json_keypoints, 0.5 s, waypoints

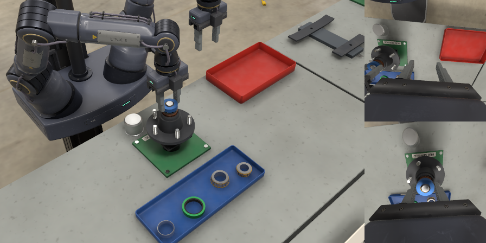R 462 40 189, 0 0 -100, -1 100 0, 46. L 393 248 269, 0 0 -100, 0 100 0, 58. Base. Camera 1170 -499 994, -55 45 -70, 64 76 -1
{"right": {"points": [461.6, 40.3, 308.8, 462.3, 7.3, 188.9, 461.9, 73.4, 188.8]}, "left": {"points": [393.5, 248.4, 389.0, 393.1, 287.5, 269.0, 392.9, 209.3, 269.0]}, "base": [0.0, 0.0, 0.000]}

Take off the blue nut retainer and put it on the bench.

{"right": {"points": [463.6, 37.0, 335.1, 464.1, 8.7, 215.1, 463.8, 65.0, 215.1]}, "left": {"points": [393.5, 248.3, 389.0, 393.1, 287.4, 269.0, 392.9, 209.2, 269.0]}, "base": [0.0, 0.1, 0.000]}
